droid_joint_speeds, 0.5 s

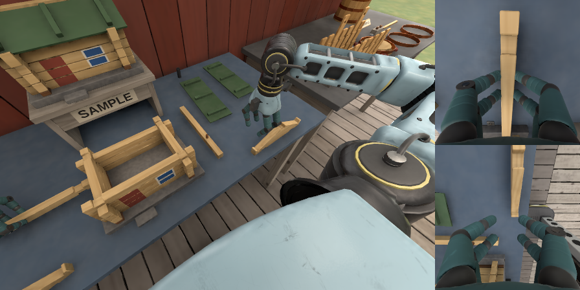R joints 79 96 -77 131 -87 91 34, 339 -360 928, 0 0 -100, -100 -3 0, 34, tips 19 -25 131, 19 25 131, -19 25 131, -19 -26 131. L joints 99 60 -117 84 -78 69 21, 513 356 835, 1 -9 -100, 100 0 1, 15, tips 19 16 129, 19 -15 130, -19 -16 130, -19 16 129. Torso joints 645. Base. Camera 113 -42 1335, 47 -33 -81, -57 -82 0

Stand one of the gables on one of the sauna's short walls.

[-0.08, 0.31, -0.04, -0.25, 0.00, -0.12, -0.57, 0.69, 0.000, 0.000, 0.000, 0.000, 0.000, 0.000, 0.000, 0.000, 0.000, 0.000, 0.000, 0.000, 0.29, 0.02, 0.16, 0.08, 0.06, 0.42, 0.10, 1.00, 0.000, 0.001, 0.002, 0.000, 0.000, 0.000, 0.000, 0.000, 0.000, 0.000, 0.000, 0.002, 0.000, 0.000, 0.000, 0.000]
